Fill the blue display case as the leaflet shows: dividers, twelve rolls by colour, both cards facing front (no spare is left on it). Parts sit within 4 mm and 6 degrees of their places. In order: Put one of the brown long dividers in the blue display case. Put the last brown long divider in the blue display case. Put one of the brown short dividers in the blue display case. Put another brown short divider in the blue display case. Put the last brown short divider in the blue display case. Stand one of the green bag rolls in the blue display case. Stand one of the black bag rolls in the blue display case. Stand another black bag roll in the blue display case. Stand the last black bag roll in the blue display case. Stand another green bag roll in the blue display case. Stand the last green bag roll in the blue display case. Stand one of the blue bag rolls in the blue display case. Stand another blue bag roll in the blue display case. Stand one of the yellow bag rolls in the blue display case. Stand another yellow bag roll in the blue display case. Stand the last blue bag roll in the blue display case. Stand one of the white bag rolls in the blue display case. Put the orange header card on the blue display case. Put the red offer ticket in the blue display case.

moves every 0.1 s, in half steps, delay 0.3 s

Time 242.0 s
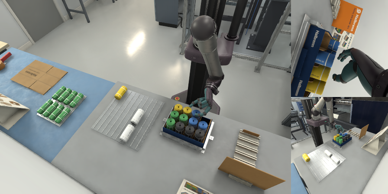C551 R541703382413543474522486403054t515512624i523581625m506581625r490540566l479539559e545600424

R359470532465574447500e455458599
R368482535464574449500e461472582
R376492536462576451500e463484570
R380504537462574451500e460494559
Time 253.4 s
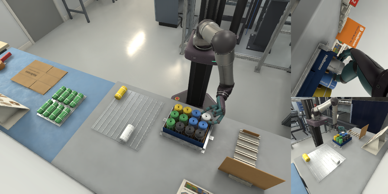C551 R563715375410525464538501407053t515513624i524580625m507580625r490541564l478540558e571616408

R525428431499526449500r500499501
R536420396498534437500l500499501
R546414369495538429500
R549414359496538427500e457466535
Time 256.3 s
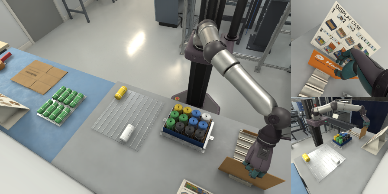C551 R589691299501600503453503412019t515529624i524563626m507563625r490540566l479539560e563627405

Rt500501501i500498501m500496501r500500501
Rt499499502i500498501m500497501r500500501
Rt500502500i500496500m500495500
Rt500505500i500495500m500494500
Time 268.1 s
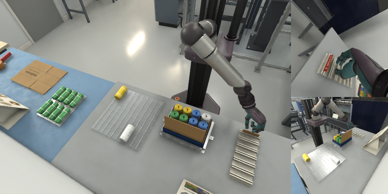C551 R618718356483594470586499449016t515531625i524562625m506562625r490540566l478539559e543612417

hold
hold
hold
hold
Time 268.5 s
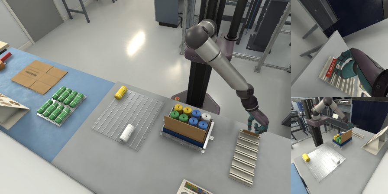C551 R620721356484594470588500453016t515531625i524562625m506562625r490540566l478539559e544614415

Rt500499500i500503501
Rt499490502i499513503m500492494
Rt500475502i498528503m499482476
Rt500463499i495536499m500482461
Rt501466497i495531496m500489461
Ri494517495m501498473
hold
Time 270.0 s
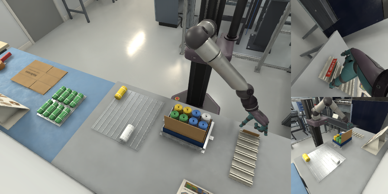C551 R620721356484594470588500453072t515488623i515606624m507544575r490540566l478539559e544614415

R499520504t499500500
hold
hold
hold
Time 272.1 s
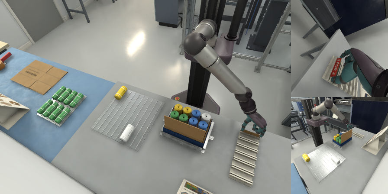C551 R620727356484594470588500453050t515503624i515593625m507544568r490540561l479540555e542620413

R491456507m500500497r500501497l500501498e501456520
R476456513498500502500
R446464527494502501500
R411470547492502503500m500501499r500501499l500501499e414484557
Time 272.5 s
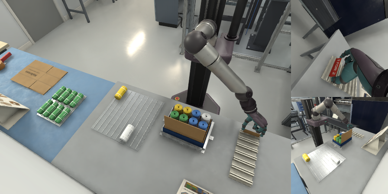C551 R620723356484594470588500453050t515503624i515593625m507544565r490541558l478541552e543617415

R382476567492502503500e385492578
R368480583489500505500e374496598
R365490593489500505500e372506614
R364498599489500505500e376514629
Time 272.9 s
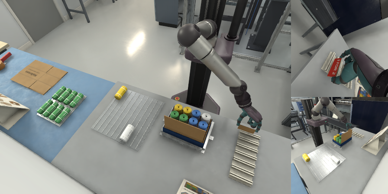C551 R607718362482592466588499452050t515503624i515593625m507545563r490542556l478542551e531613424

R362504599489500507500e386516642
R360506596489500507500e401514656
R359506588489500507500e422510663
R361504574491500507500e442502664
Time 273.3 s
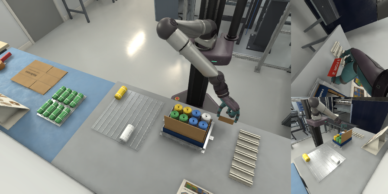C551 R584717378480589460588499452050t515503624i515593625m507545563r490542556l478542551e509615445

R372502556493500507500
R388502536493500507500
R419506519
R450516510
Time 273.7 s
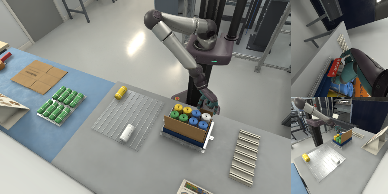C551 R560717391476586454588499452050t515503624i515593625m507545563r490542556l478542551e497616473

R477518505
R494514501
hold
hold
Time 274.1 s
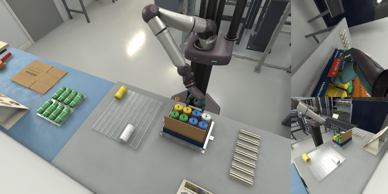C551 R549719394475584453588500453050t515503624i515593625m507545563r490542556l478542551e495617482

hold
R500504500497500504500
R496510499495500505500
R498516500
R498516500
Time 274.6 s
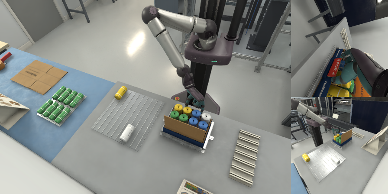C551 R549720393475584453588500452050t515503624i515593625m507545563r490542556l478542551e495618482

hold
hold
R502500502
hold
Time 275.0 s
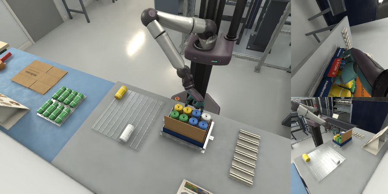C551 R548723393473583451588501452050t515503624i515593625m507545563r490542556l478542551e493622482

hold
Rt500505500i500495500
R502500502498500500500t501500500i500499500
Rt500498500i500502500
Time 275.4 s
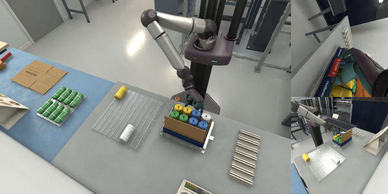C551 R548723393473583451588501452050t515503624i515593625m507545563r490542556l478542551e493622482

Rt500496500i500504500
R500498500t500492500i500507500m500499503r500499502l500499501
Ri500505500m500500506r500497503l500500503
Ri500502500m500500506r500499506l500499504
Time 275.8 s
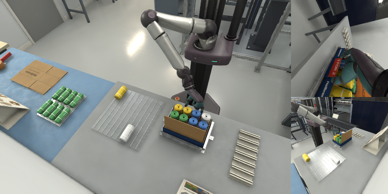C551 R548723393473583451588500452053t515501624i515594625m507545563r490542556l478542551e493623482

Rt500499500m500500506r500499504l501498506
Rm500499505r500500503
Rm500499504r500500502l500499502
R503492506r500500502l500500502
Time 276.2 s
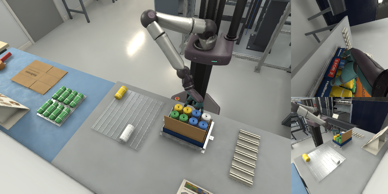C551 R548723393473582450588500452063t515494624i515600625m507544569r490540561l478541554e493623482

R506482513m500500502r500500502
R513460524r500500502
R518436533r500500502
R524414544
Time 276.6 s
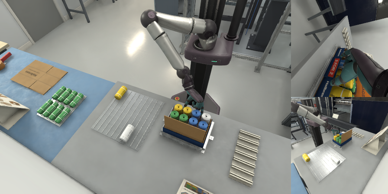C551 R548723393473582450588500452063t515494624i515600625m507543573r490540563l478539558e493622483

R526402546
R526398548
R526400548
R522410543
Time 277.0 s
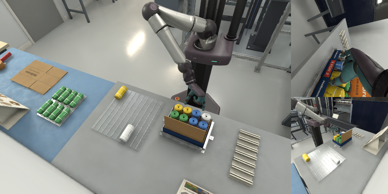C551 R551712399473582450588500452063t515494624i515600625m507543575r490540566l478540559e500608490

R519428537
R513452524
R508474513
hold
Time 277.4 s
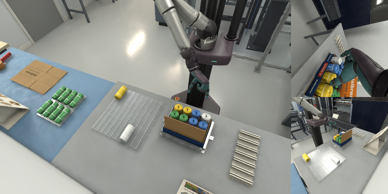C551 R555695406473582450588501452063t515494624i515600625m507543575r490540566l478540559e514591502

hold
hold
R500500500
hold
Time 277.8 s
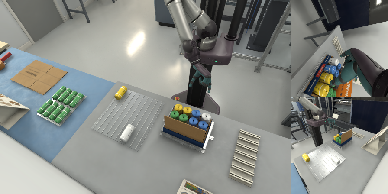C551 R556691409473583451588501452063t515494624i515600625m507543575r490540566l478540559e518588505

hold
hold
hold
hold
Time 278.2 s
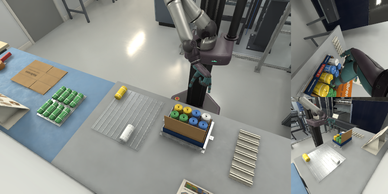C551 R556691409473582450588500452063t515494624i515600625m507543575r490540566l478540559e518588505

hold
hold
hold
hold
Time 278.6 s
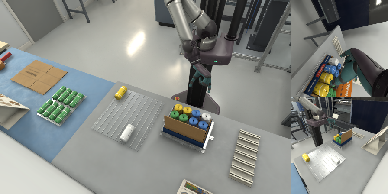C551 R556691408473582450588500452063t515494624i515600625m507543575r490540566l478540559e518588505

done
